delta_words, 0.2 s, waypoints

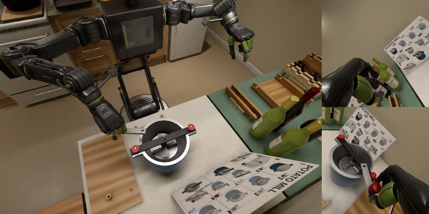R -150 528 276, 5 100 2, 69 -3 -72, 12, tips 15 26 124, 15 63 125, 7 45 63, -10 42 56, -22 42 51. L 337 420 561, 28 89 -37, -34 45 83, 31, tips 15 -15 124, 16 -78 126, 6 -43 74, -10 -40 66, -21 -39 60. Base. Camera 759, 0 81 58, 100 0 0

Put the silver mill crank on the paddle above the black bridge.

R right 37 up 14 near 14 ccw 11 tipright 1 close 12t501514496i502485496m500500500r500500501l501499501 L right 0 tipaway 0 open 1t500499500i500500500m500500500r500500500l500500500 B500500500
